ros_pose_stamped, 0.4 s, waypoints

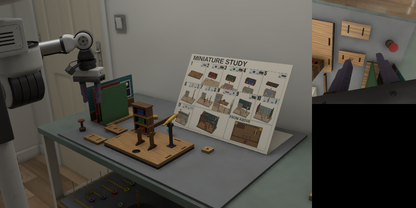R 564 172 158, 0 -1 -100, -41 91 -1, 46. Base. Camera -101 -873 543, 65 68 -33, 71 -71 -7
pose: {position: {x: 0.5645, y: 0.1720, z: 0.1578}, orientation: {x: 0.208, y: -0.978, z: 0.004, w: 0.001}}
gripper: {position: 0.0463}
base: {forward: 0.0000, left: 0.0000, turn_left: 0.000}

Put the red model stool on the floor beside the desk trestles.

pose: {position: {x: 0.5561, y: 0.2548, z: 0.1147}, orientation: {x: 0.260, y: -0.966, z: 0.000, w: -0.002}}
base: {forward: 0.0002, left: 0.0000, turn_left: 0.000}
